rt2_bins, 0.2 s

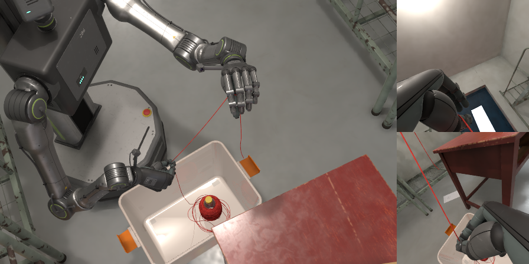R 519 -197 676, 0 78 -63, 94 -22 -27, 0, tips 17 51 148, 20 62 150, 8 53 75, -12 51 66, -26 50 60. L 782 -187 1203, 44 -88 -20, -11 17 -98, 13, tips 18 -40 148, 25 -71 149, 5 -72 149, -15 -72 145, -33 -75 130. Camera 1009 -769 2321, -24 39 -89, 93 35 -9

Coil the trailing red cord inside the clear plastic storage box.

0 147 107 102 124 128 122 254 128 128 128 128 128 128 128 128 128 128 128 128 128 128 128 126 137 119 127 127 130 225 128 128 128 128 128 128 128 128 128 128 128 128 128 128 128
